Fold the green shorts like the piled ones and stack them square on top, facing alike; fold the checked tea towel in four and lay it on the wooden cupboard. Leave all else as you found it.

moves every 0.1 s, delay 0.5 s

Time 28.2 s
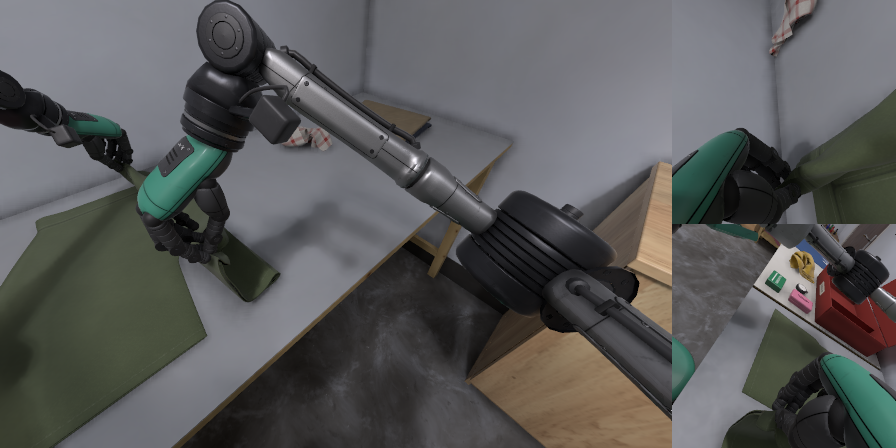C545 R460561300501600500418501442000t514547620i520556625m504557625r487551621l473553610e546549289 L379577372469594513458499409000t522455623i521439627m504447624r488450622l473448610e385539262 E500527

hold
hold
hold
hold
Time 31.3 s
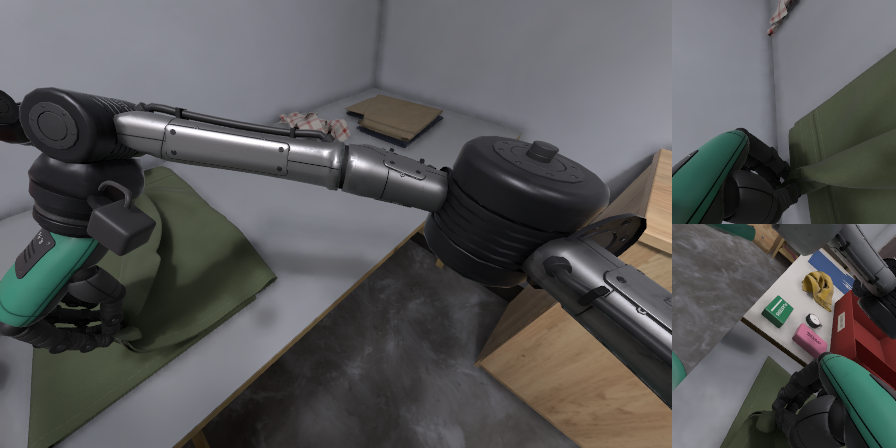C545 R434572277500600500429500430000t514547620i520556625m504557625r487551621l473553610e531533287 L375582370469594515457500410000t522455623i521439627m504447624r488450622l473448610e383541259 E500527

R488519487499498501500 L495509496500504500500
R491516490 L496509496500503500500
R493512493500499501500 L497507497500502500500
R496507496i499477489e496509497
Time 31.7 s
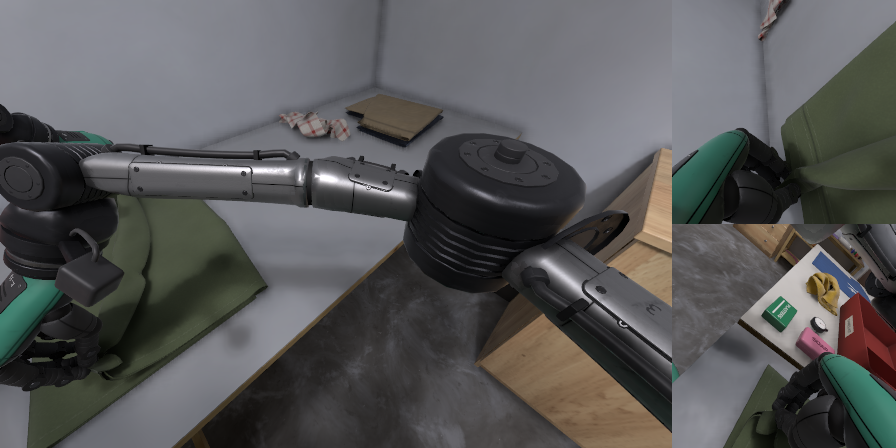C545 R427580271498600499431498428000t514547620i520556625m504557625r487551621l473553610e525534285 L372586368470594517451500413000t522455623i521439627m504447624r488450622l473448610e382542257 E500527

hold
Rl500499500
Rt506531480r500499500
hold
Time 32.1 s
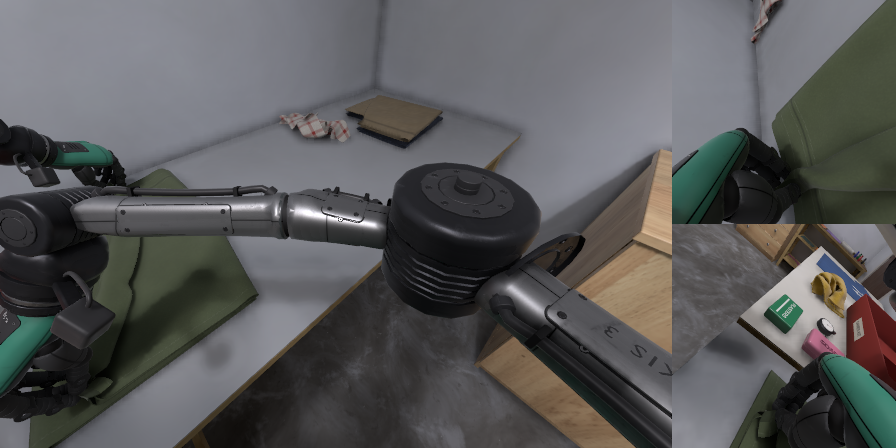C545 R422587267498600497432497426000t514547621i520556625m504557625r487551621l473553610e521538283 L370590367471594518447500415000t522455623i521439627m504447624r488450622l473448610e382543256 E500527

hold
Rt505527484i497481491m501490495r500502501l499502500 Lt496488495i499515495m500501499r500498500l499499500
Rt503507496i498495497m500500499r500510501l499506500 Lt494502499i500505497m500493500r499491501l499493500
Rt500483503i498511500m500512500r500518501l499516500 Lt494518501i500493498m500485501r500482501l498482500
Rt500474504i497517501m500515501r500520500l500519500 Lt494522502i500489499m501485501r500480500l500484500
Rt501471504i498517501m500514501r500512499 Lt497522501i500488500m501486501r500487499l500489500
